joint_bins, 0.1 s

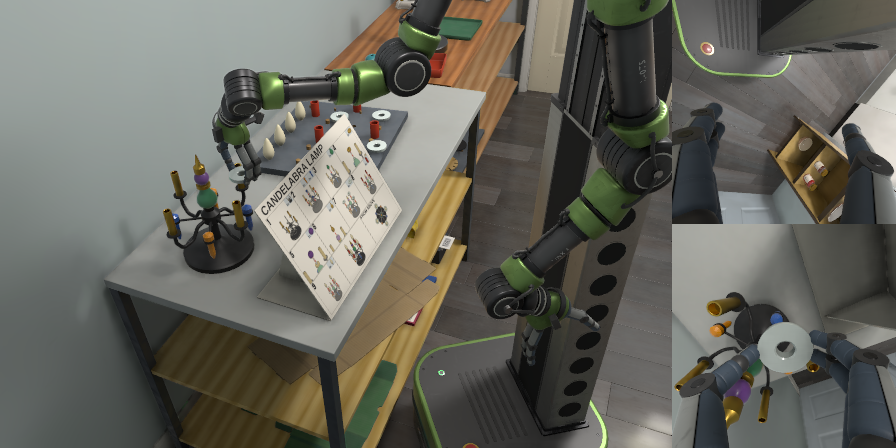R joints -5 20 77 -34 -77 -119, 630 -234 1018, -1 0 -100, -58 81 1, 52, tips 0 -34 145, 12 35 147, -12 35 146. L joints 1 -25 71 -1 -109 -1, 20 222 773, -39 0 -92, -92 0 39, 126, tips 0 75 145, 12 -74 147, -12 -74 147. Torso joints 830. Base. Camera 559 1006 1810, -9 -78 -62, -98 17 -7

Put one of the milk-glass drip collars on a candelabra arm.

123 131 125 131 132 122 76 128 128 128 128 128 128 128 128 128 128 128 128 128 128 128 255 128 128 128 128 128 128 128 128 128 128 128 128 128
